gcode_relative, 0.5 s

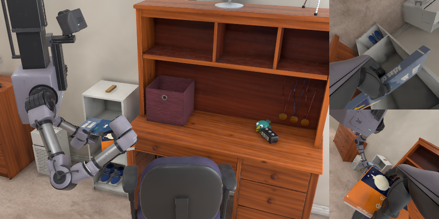R 358 -234 1072, -2 29 -96, -7 95 29, 96, tips 15 -15 122, 26 109 123, 5 106 125, -16 106 122, -38 95 107. L 158 560 670, 41 86 29, -13 -26 96, 14, tips 15 -33 124, 22 -62 126, 5 -62 126, -12 -60 121, -30 -55 109. Base. Camera 425 -1671 1930, 10 89 -44, 99 -11 -1

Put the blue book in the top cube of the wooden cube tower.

T1 G91 G1 X0.0 Y0.0 Z0.0 A0.0 B0.0 C0.0 S92.8
T2 G91 G1 X34.0 Y70.5 Z-34.4 A-1.2 B0.4 C0.3 S0.0
